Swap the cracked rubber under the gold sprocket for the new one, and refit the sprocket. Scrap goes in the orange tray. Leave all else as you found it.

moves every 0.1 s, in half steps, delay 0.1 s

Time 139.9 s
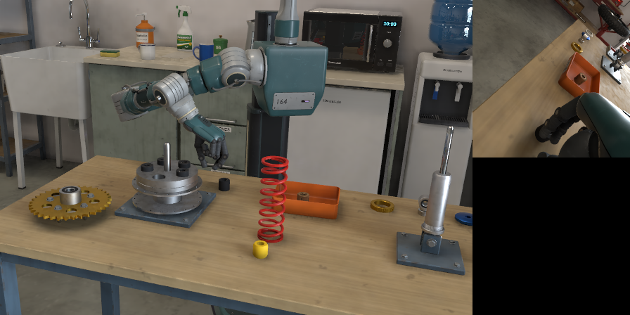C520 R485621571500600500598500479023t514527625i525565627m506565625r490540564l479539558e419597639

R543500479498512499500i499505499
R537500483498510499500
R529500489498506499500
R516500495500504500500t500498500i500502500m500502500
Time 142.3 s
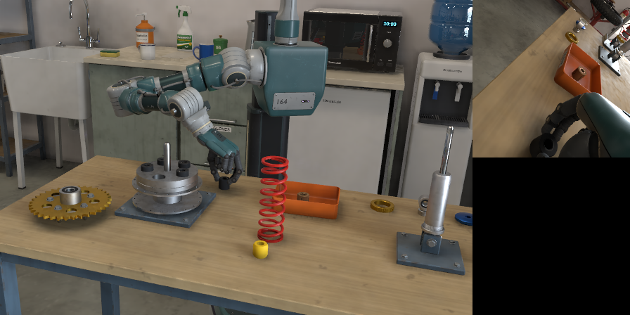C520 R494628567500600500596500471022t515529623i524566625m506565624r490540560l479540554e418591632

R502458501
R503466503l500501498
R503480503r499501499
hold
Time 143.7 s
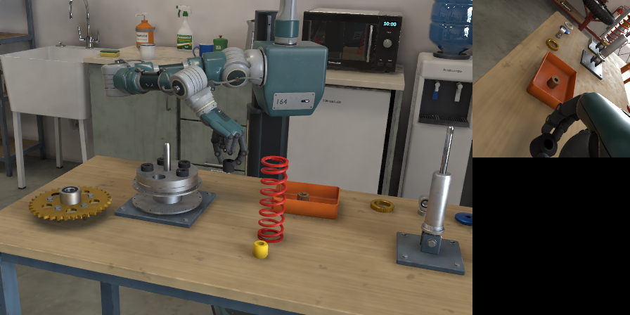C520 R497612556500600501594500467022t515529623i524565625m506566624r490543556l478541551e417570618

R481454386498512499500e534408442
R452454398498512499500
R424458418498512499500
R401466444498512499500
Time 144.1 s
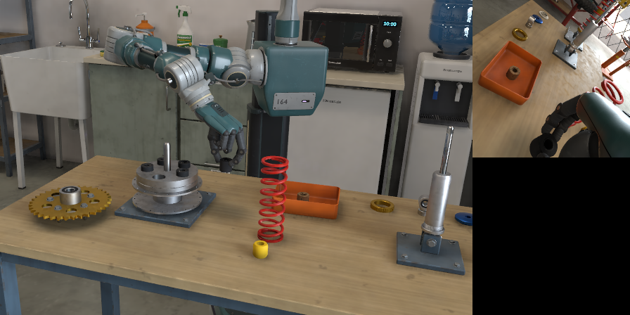C520 R493603532500600501592500460022t515529623i524565625m506566624r490543556l478541551e423548606

R386472470498510499500
R382484492499510502500
R388498507499510502500
R411512515499508502500
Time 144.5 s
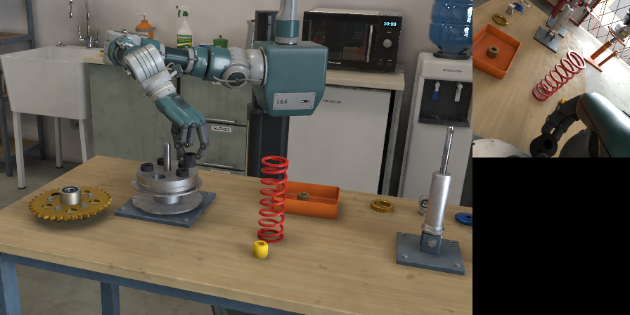C520 R471598524501600500588499453022t515529623i524566625m506565624r490543556l478541551e420553610

R441524514
R469530511
R489532507
R499524504
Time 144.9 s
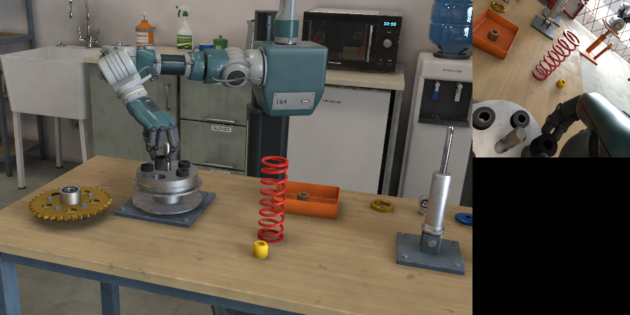C520 R457602526501600500586499450022t515529623i524566625m506565624r490543556l478541551e418562615

hold
hold
hold
hold
hold
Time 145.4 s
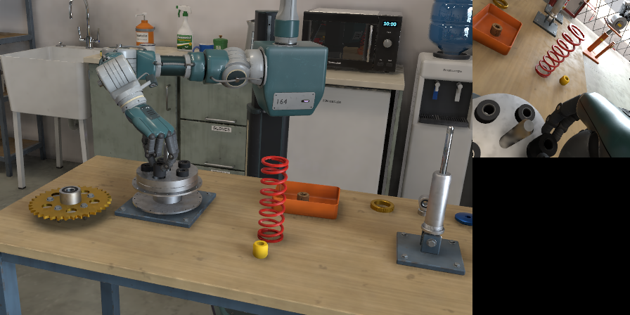C520 R456605526500600500587500450022t515529623i524566625m506565624r490543556l478541551e418562615

hold
Rt500516495i498490497
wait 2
R501498504t502516495i499491497
R498502506
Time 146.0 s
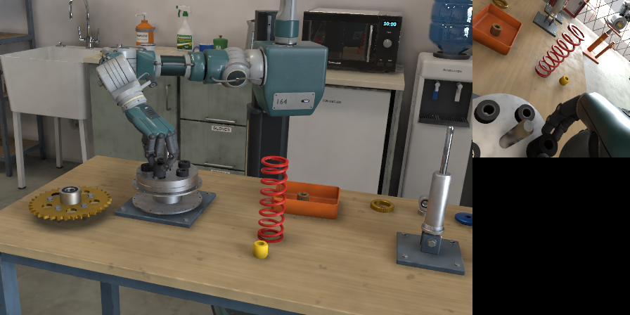C520 R456605526500600500587500450022t514529623i524565625m506566624r490543556l478541551e418562615

R497506508
R498508506
R501508503
R503508503
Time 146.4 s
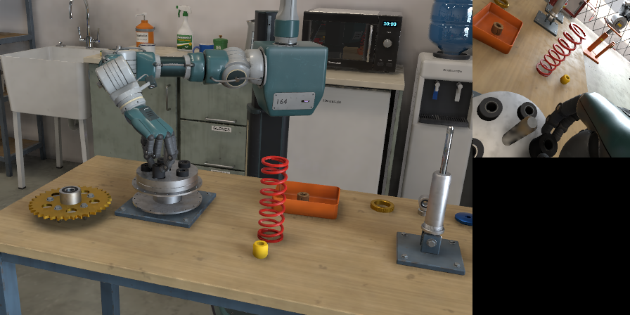C520 R456606527500600500587500450022t515529623i524565625m506565624r490543556l478541551e417564616

R503508503
R501508503
R501508503
R501508503
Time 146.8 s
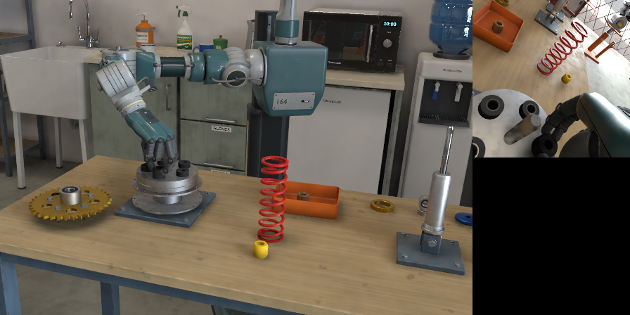C520 R456608527500600500586500450022t515529623i524565625m506565624r490543556l478541551e417564616

R501508503
R501506503
R501504503
hold
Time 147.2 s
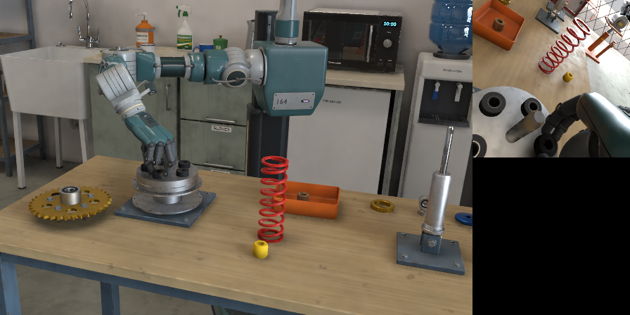C520 R456610527500600500587500450022t515529623i524565625m506565624r490543556l478541551e417564616

hold
hold
R503496503t501508498i499496499m500496499
Rt499500500i500499500m500499500
Rt500499500i500501500m500501500
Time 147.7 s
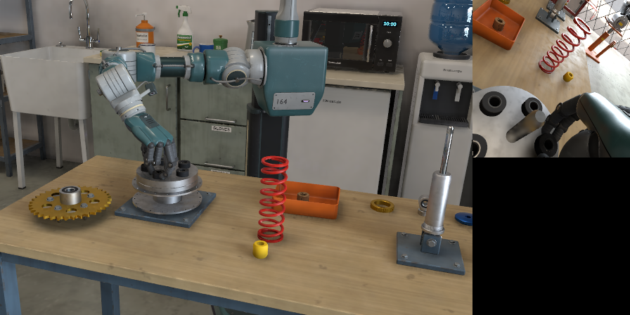C520 R456610527500600500586500450022t515528624i524566625m506566625r490543556l478541551e417564616

R501496503t500499500i500502500m500502500
Rt500499500i500503500m500503500
Rt500498500i500503500m500503500
Rt500495500i500504500m500505500r500500503l500500502
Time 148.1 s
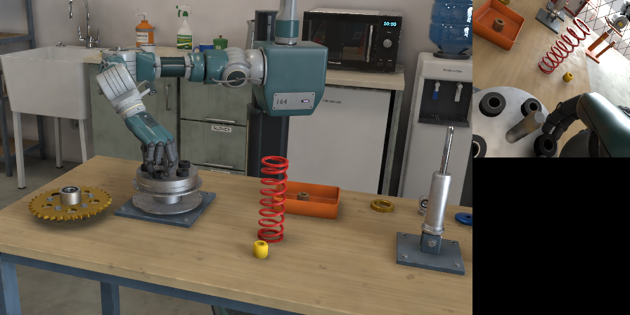C520 R456610527500600500587500450027t514526624i525568625m506568625r490543556l478541551e417564616

Ri500504500r500499504l500499503
Rt501496500i499503500r500497504l501498506
R501490504r500498505
R501476504m500501500r500499505l500500503
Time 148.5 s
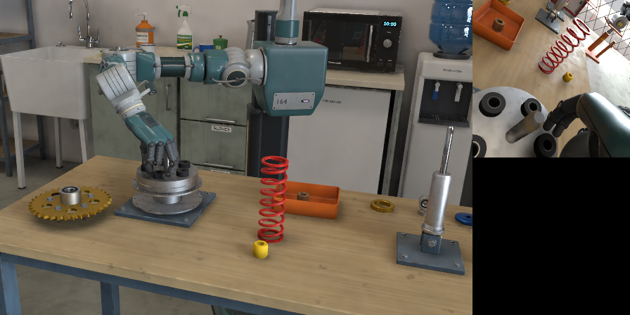C520 R456610527500600500587500450036t515521624i524573625m506573625r490540561l479540556e417564616

R491464503500502500500i500501500l500500502
R472462501r500500502l500500502
R442468497500506500500t500493500i500507500m500506500r500500502
R411478496500508500500t500488500i500512500m500512500
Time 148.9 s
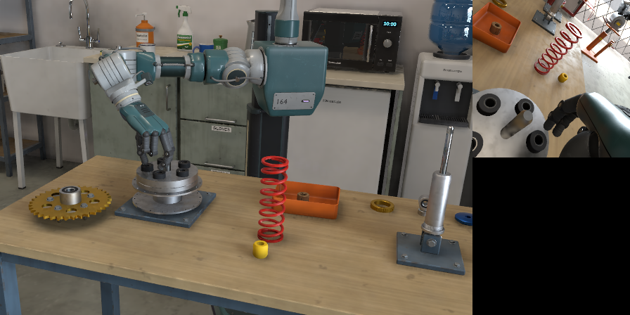C520 R452603527500600500586500449038t515520624i524574625m506574625r490540565l479540559e417564616

R391490493500510500500t500488500i500511500m500511500
R382500494499512502500
R380510494499512502500
R380518494501512503500
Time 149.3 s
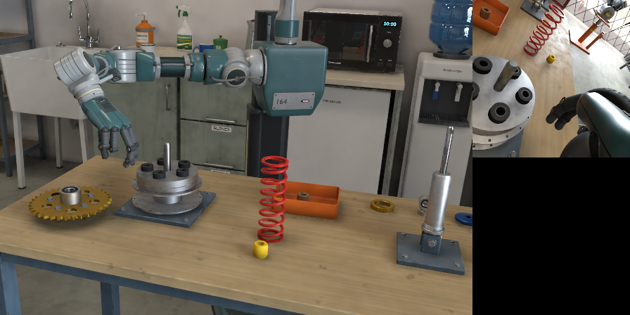C520 R429602525501600500582499442062t515508624i524586625m506585625r490540566l479540559e417564616

R391530493501510503500
R409542495499510502500
R435548497499508502500
R466546501
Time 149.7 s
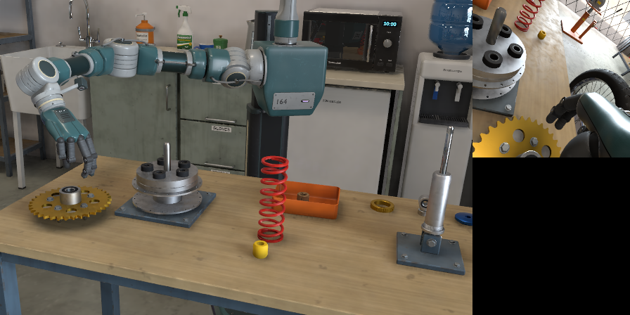C520 R408609523501600500577499437063t515507624i524586625m506586625r490540566l479540559e419557611

R489530503499502502500
R501514504
hold
R504498506
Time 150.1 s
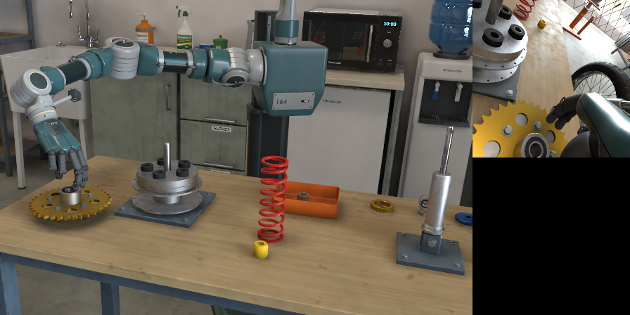C520 R405615522500600500577500436063t515507624i524586625m506586625r490540566l479540559e421557608

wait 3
R504498506
hold
hold
R504496506
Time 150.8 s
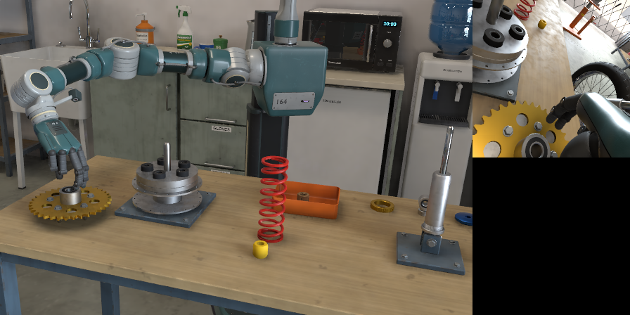C520 R405615522500600500576500436063t515507624i524586625m506586625r490540566l479540559e420557608

hold
hold
R504510508
R503522509
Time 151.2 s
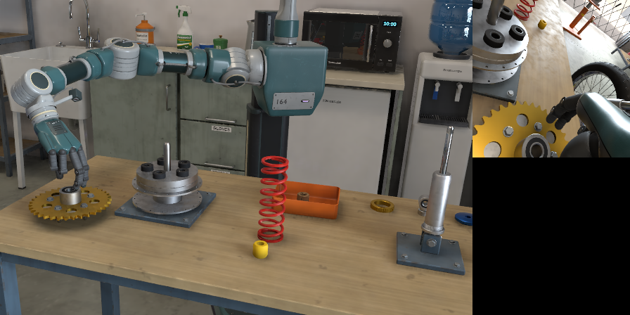C520 R406615523500600500576500436063t515507624i524586625m506586625r490540566l479540559e420557608

R501534509
R502538507t500505500i500496500m500497500
R503532505t500506500i500495500m500495500
R505522504
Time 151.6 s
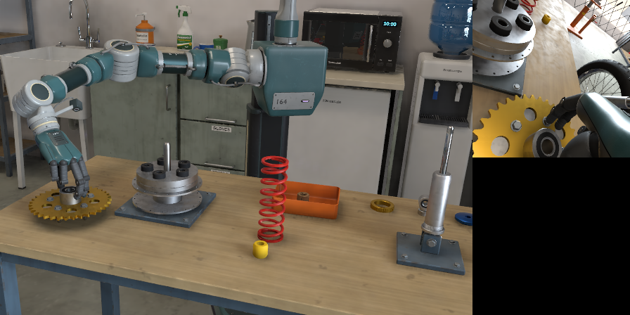C520 R405622523500600500577500436059t515510624i524584625m506584625r490540566l479540559e420559608

R504510506t500510500i500496500m500496500r500500499
Rt500501500i500499500m500499500r500501500
R503498505
Rt500498500i500498500m500498500
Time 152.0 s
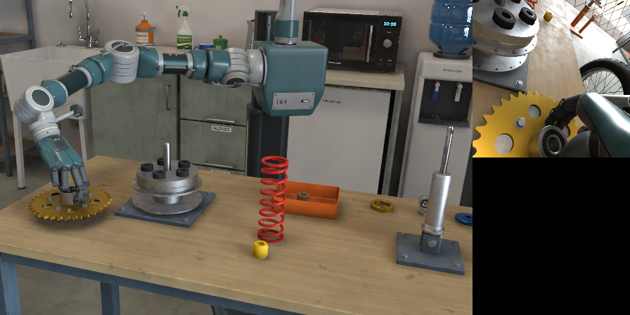C520 R405624523500600500576500436049t515516624i524580625m506580625r490540566l479540559e420559608

Ri500495500m500495500
Rr500499500
Ri500495500m500495500
Ri500496500m500496500
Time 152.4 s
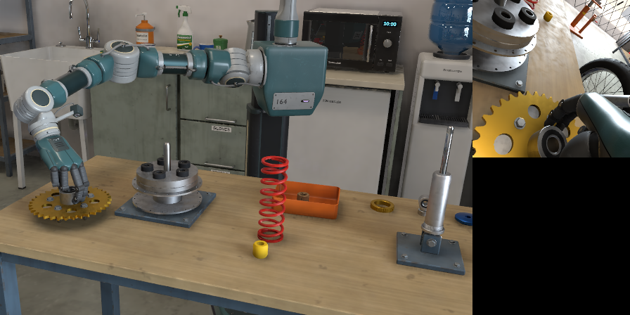C520 R405624523500600500577500436047t515514624i524575625m506576625r490540566l479540559e420559608

Ri500496500m500496500
Rt500501500i500501500m501500500
Rt500512499i499496499m500495498r500501499l500500499
Rt502529494i498487497m500487496r500500497l500500498
Rt504543485i498479494m499480492l501500497
Rt504543484i498478494m499478492r500500497
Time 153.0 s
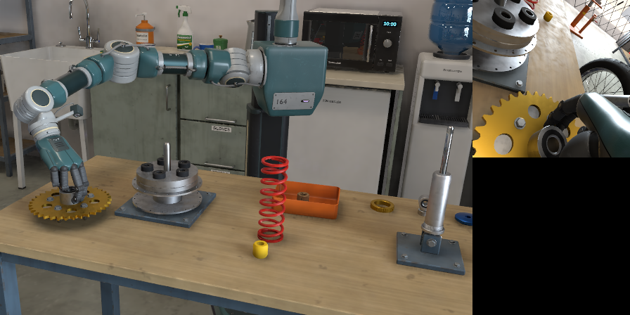C520 R405625523500600500577500436040t515518624i523572625m506573625r490540564l478540558e420559608

R503492505t504544483i498476493m499476491r500500497l501501498
R503486503r500500497l500500498
R503472503r500500497l500500498
R505460504r500500497l500500498
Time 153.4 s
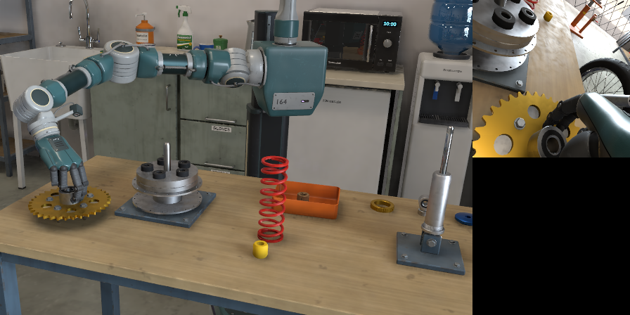C520 R405624523500600501576500436038t515518624i525571625m506572625r490540561l479540555e420559608

R507454504
R506458506t505545482i496478493r500501498l500501498
R504470506
hold
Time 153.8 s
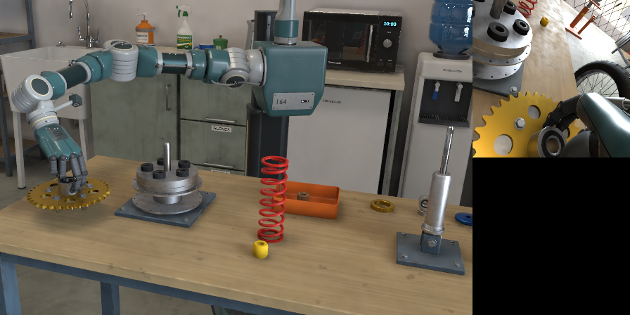C520 R405617523500600500576500436038t515518624i524571625m505572625r490540558l479541553e420559609

Rr499501499l500501499
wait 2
Rt504545482r500501499
hold
R506490506
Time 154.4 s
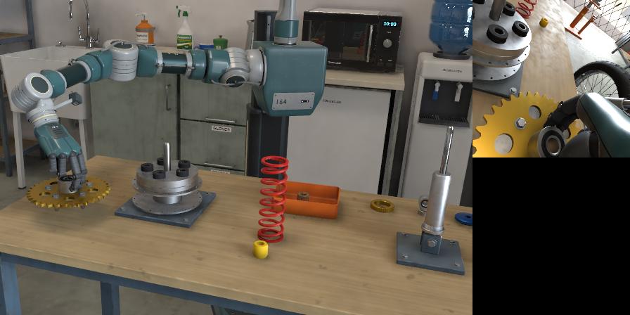C520 R405617523500600500576500436038t516518624i523571625m505572625r490542557l478542551e420558609

hold
hold
hold
R504478506
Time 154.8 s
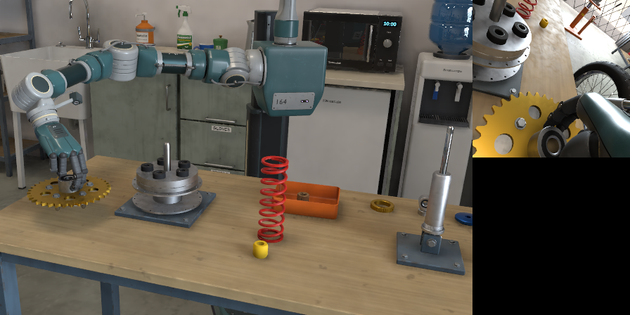C520 R406617523500600500577500436038t515518624i523571625m505572625r490542556l478542551e420559610

R506460506
R510434508
R518418510
R532402513500498500500
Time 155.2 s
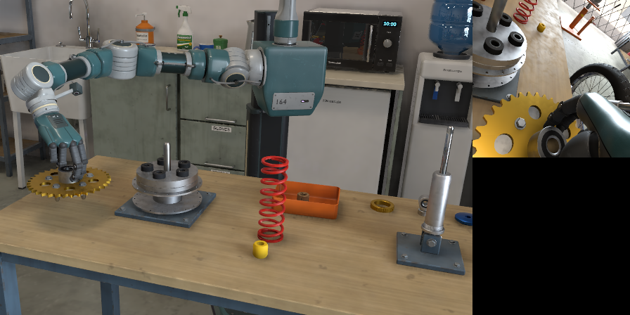C520 R406609523500600500576500436038t515518624i523571625m505572625r490542556l478542551e419558611

R547394518
R564396523500498500500
R576406525500498500500t503545482r500501499
R589424530500496500500
